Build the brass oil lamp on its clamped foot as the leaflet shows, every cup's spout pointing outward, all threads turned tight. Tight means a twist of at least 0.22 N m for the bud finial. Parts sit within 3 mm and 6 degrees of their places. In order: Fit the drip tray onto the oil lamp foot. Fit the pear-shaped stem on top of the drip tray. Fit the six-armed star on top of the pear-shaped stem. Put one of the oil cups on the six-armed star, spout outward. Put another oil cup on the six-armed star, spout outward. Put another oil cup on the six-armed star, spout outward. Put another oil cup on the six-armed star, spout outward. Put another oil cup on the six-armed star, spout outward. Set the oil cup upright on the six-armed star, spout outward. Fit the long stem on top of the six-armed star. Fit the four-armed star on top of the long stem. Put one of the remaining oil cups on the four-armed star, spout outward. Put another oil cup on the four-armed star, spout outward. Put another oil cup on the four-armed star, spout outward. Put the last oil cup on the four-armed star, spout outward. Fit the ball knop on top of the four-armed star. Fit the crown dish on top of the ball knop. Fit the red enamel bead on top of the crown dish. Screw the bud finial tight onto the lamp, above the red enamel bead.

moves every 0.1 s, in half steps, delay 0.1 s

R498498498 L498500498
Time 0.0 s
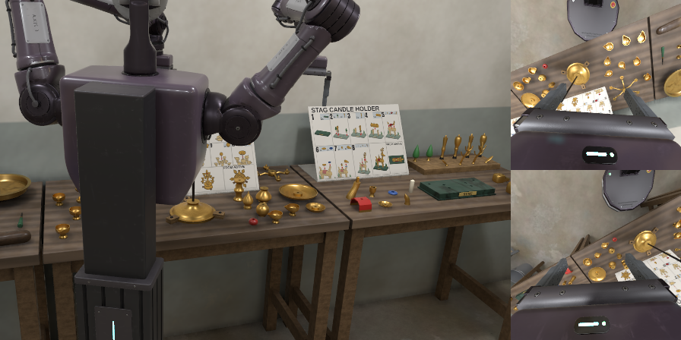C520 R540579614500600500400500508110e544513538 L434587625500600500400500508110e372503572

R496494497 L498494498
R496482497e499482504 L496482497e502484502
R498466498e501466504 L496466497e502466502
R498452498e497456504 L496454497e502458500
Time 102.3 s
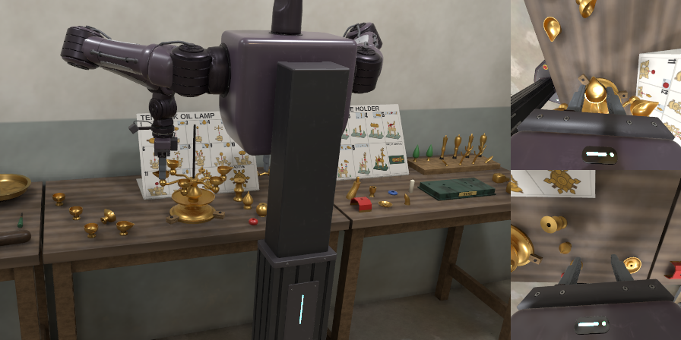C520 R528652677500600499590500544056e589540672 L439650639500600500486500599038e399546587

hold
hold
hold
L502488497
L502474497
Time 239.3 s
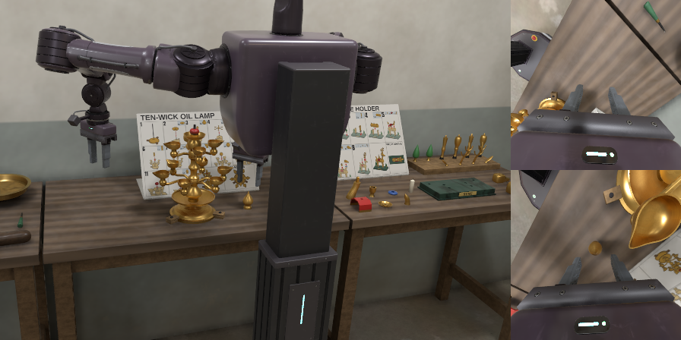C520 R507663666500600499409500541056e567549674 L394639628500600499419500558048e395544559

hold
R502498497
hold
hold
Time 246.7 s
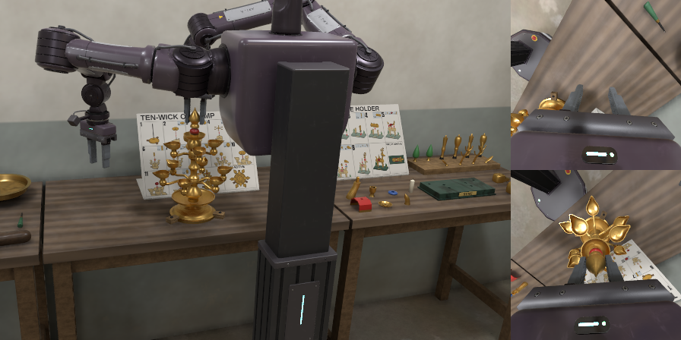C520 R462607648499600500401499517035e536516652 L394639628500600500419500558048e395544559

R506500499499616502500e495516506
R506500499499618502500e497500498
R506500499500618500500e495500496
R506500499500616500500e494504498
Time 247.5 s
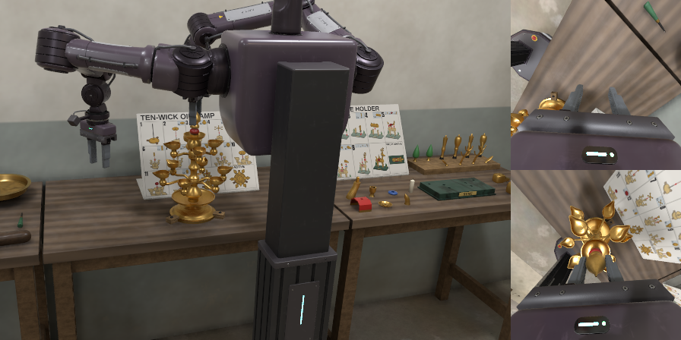C520 R462608648499600501529500596035e536518654 L394639628500600499419500558048e395544559

R506500499497618500500e494502498
R506500499499616502500e494504498
R506500499499616502500e496504499
R504500501499616502500e496506499
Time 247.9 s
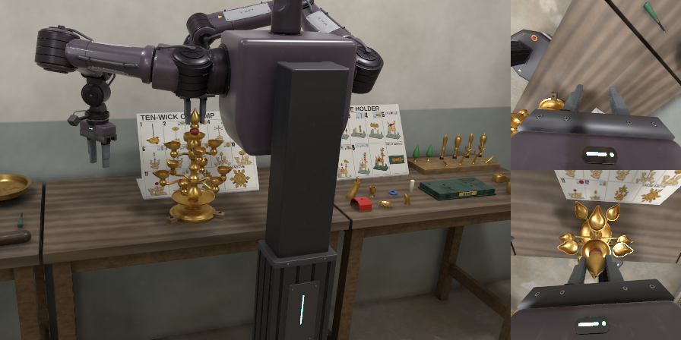C520 R462608648500600501593500538035e536518654 L394639628500600500419500558048e395544559

R504500501499616502500e496508502
R504500501499616502500e496506502
R504500501500618503500e497500498
R504500501502618501500e497502498
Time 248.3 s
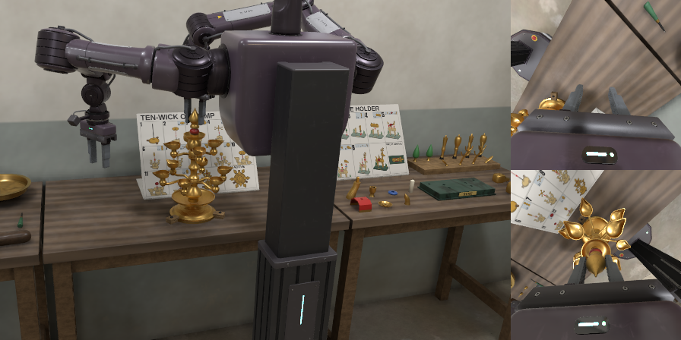C520 R462608648500600500588500452035e535519654 L394639628500600500419500558048e395544559

R504500501500616500500e496504499
R506500499500616500500e495500496
R506500499500616500500e495500496
R506500499500616500500e496506499
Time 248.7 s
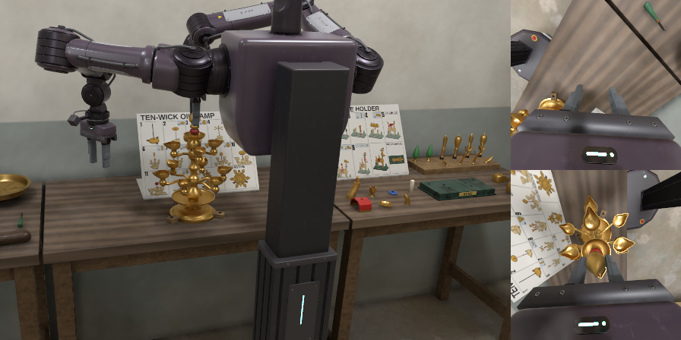C520 R462608648500600500518500402035e536518654 L394639628500600500419500558048e395544559

R506500499500616500500
R506502499499608502510e495512504
R506502499499568502509
R506502499500524500500
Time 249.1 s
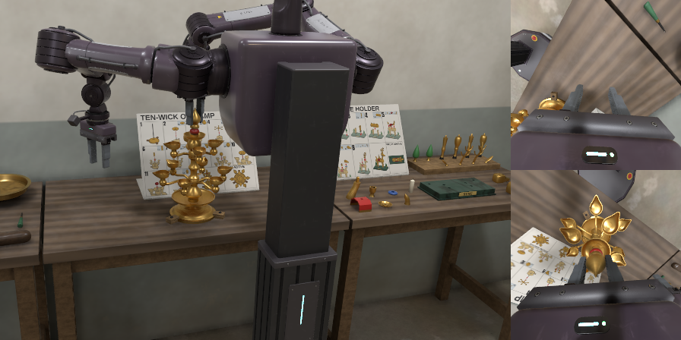C520 R462608648499600500437500423035e536520655 L394639628500600499419500558048e395544559

hold
hold
hold
hold
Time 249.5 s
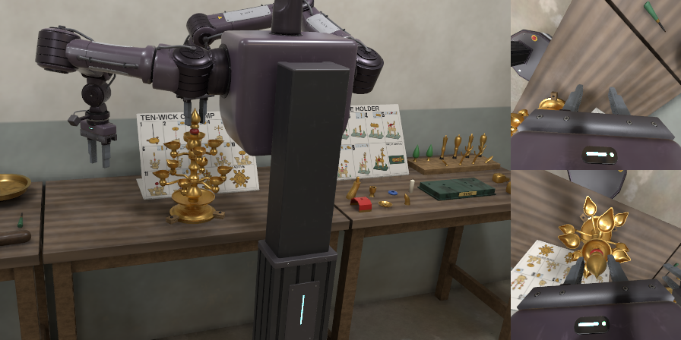C520 R463608648500600500429500430044e536520655 L394639628500600499419500558048e395544559

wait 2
R504498498500454500500e497484488
R504498498500408500500
R502498497500392500500
R502500497500392500500e495472476
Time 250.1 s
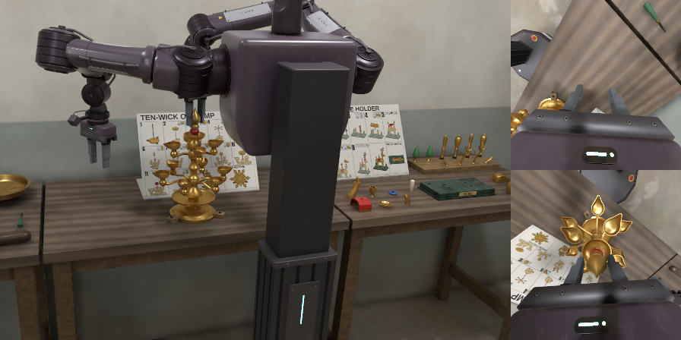C520 R463608648500600500457500410044e536517653 L394639628500600499419500558048e395544559

R504500498502392501500
R504498498502392501500
R504498498500392500500e493474473
R503498500500392500500
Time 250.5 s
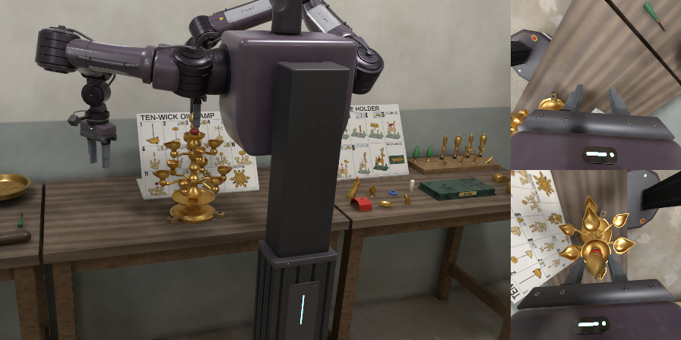C520 R462608648499600500537500407044e535511649 L394639628500600499419500558048e395544559

R503498500502392501500
R504498498502392501500
R504498498503392500500e494496488
R504498498502394501500e495502496
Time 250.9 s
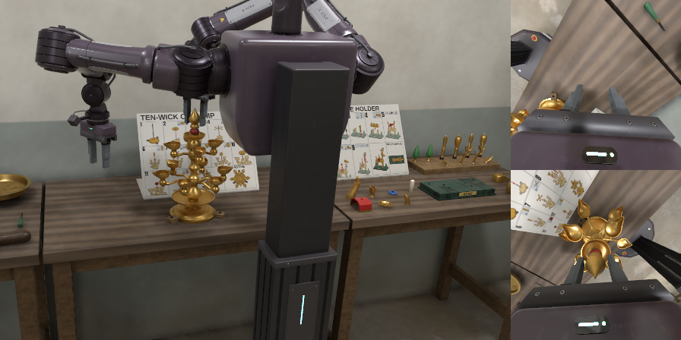C520 R463608648499600500594501465044e535505643 L394639628500600499419500558048e395544559

R504500501500394500500e496504499
R504498501500392500500e494504501
R504498498500392500500e494504501
R504498498502392501500e494506501
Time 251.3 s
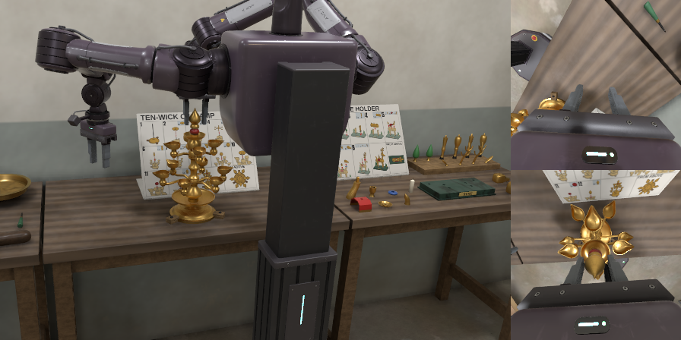C520 R463608648499600500589501545044e535505642 L394639628500600499419500558048e395544559

R504500498502392501500e494506501
R503498500500392500500e494502495
R503498500501390498500e492502497
R503498500502392501500e494504498
